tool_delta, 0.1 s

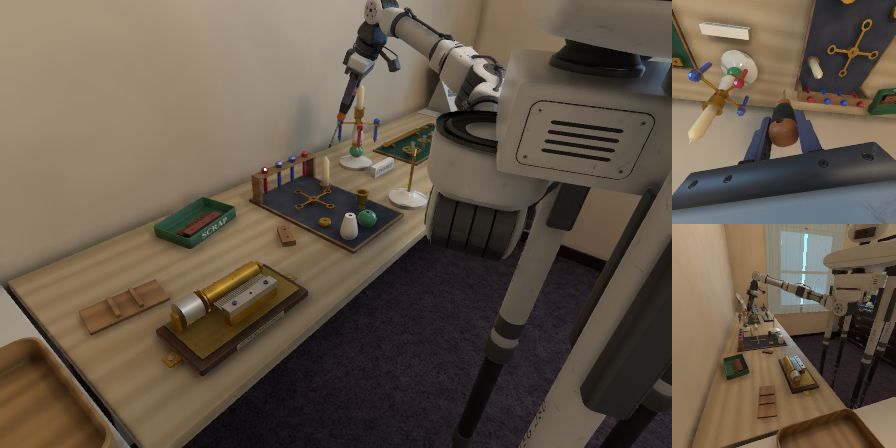R 49 285 1103, -28 94 19, -34 9 -94, 32. Base. Camera 1348, 2 54 84, 100 -5 0

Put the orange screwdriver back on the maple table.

R519486551501497518469 B500500500
